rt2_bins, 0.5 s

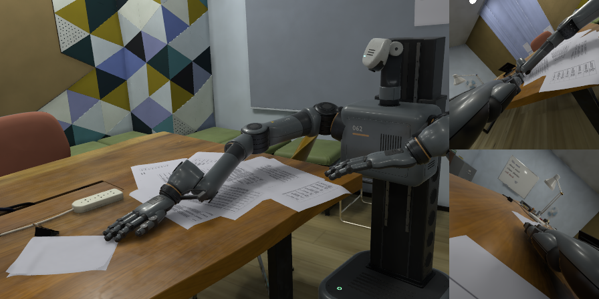R 877 -254 714, 38 2 -93, 92 -5 38, 28, tips 58 103 74, 33 142 96, 6 153 102, -22 144 98. L 498 166 840, 15 -28 -95, -50 80 -32, 28, tips 57 -103 74, 33 -142 97, 6 -153 101, -22 -144 96. Camera 1401 625 1258, -66 -70 -29, -71 70 -7

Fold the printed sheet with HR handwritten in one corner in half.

0 139 136 127 129 128 107 186 128 128 128 128 128 128 128 128 128 128 128 128 128 128 128 128 128 128 182 128 128 128 128 128 128 128 128 128 128 128 128
